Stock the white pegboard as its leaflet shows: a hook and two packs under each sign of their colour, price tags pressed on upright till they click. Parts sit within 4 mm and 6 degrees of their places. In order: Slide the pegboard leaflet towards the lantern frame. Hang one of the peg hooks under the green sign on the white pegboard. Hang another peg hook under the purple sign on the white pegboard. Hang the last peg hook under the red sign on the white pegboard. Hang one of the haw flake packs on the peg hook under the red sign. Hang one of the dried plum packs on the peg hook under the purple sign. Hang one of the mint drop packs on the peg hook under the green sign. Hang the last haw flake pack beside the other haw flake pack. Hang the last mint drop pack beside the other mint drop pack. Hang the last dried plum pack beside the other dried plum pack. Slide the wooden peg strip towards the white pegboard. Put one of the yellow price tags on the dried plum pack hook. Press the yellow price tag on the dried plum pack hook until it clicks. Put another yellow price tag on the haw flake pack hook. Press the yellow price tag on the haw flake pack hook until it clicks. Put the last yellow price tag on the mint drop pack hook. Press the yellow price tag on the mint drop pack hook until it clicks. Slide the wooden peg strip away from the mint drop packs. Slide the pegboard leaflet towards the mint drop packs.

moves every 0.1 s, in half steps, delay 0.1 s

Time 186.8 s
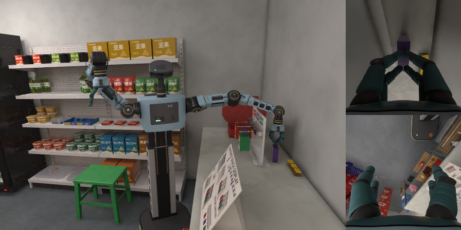C515 R409550510500600500596500527112t519434631i519566631m481566631r481434631e378527573 L675644579500600500595500468000t519508632i519493632m481492632r481508631e606569605

L498426502t500488493i500520488m500517490r500483490
L498392500t500484491i500525485m500522486r500477486
L496368501
L494352501r500479488
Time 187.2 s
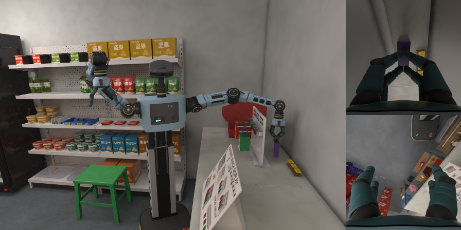C515 R409550510500600500596500527112t519434631i519566631m481566631r481434631e378527573 L676634579500600500595500468000t519506631i519494631m481494631r481506630e605565607

L490344498500500500500
L486342498
L480352496
L474366495
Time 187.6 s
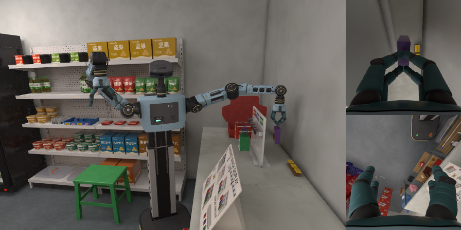C515 R409550510500600500596500527112t519434631i519566631m481566631r481434631e378527573 L675606578501600500595499468000t519506631i519494631m481494630r481506630e603556606

L470388495
L468410496
L472436497
L480458498
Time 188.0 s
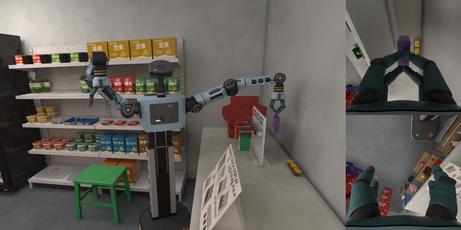C515 R409550510500600500596500527112t519434631i519566631m481566631r481434631e378527573 L671587577500600500595499468000t519506631i519494631m481494630r481506630e600550603

L486476500
hold
hold
hold
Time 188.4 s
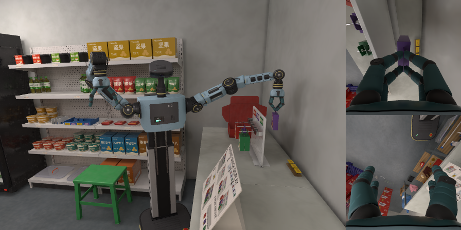C515 R409550510500600500596500527112t519434631i519566631m481566631r481434631e378527573 L669584577500600500595500468000t519506631i519494631m481494630r481506630e599547603

L496496501
R495494503e500494500 L496490501e500494502
R496482501e500482500 L496480501e500482502
R496466501e500466500 L498466502e500466502
R498452502e500452498 L498450502e500454500
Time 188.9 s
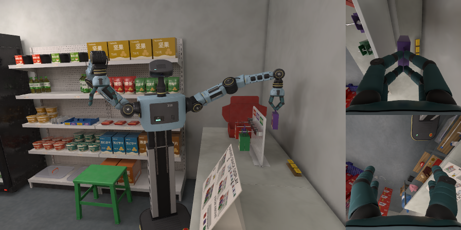C515 R409549510500600500596500527112t519434631i519566631m481566631r481434631e378526573 L669582577500600500595500468000t519506631i519494631m481494630r481506630e599546603

R497440504e502442498 L498438502e499446494
R497434504e504440499 L497430504e500444490
R496434501e506440499 L497430504e500444490
R496438501e504442499 L498436502e499444494
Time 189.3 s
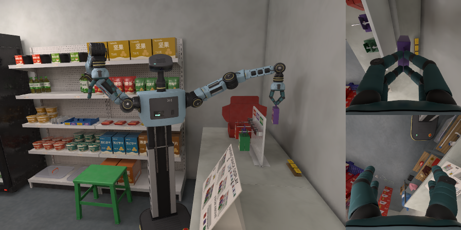C515 R409539510500600500596500527112t519434631i519566631m481566631r481434631e378517572 L669572577500600500595500468000t519506631i519494631m481494630r481506630e599538603

R498444502e502444498 L496442501e500444500
R498446502e500446500 L496444501e500446500
R497448504e500446500 L498444502e500446500
R495444503e500444500 L498442502e500444498
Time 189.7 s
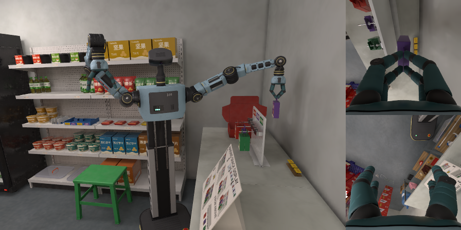C515 R409529510500600500596500527112t519434631i519566631m481566631r481434631e379508572 L669562577500600500595500468000t519506631i519494631m481494630r481506630e599528602

R495444503e500444500 L498440502e500442500
R496440501e500442498 L496438501e500442500
R496442501e500442498 L496440501e500442500
R498442502e502442498 L496440501e500442500
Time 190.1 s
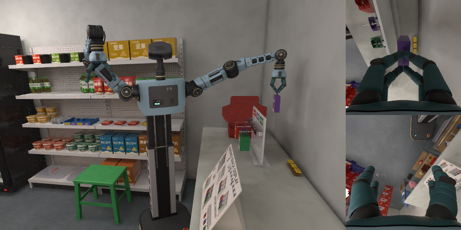C515 R409519510500600500596500527112t519434631i519566631m481566631r481434631e378498572 L669552577500600500595500468000t519506631i519494631m481494630r481506630e599519602

R498450502e498446500 L498446502e499442504
R498460502e496450501 L498456502e500444512
R495474503 L497472504e498462512
R495486503
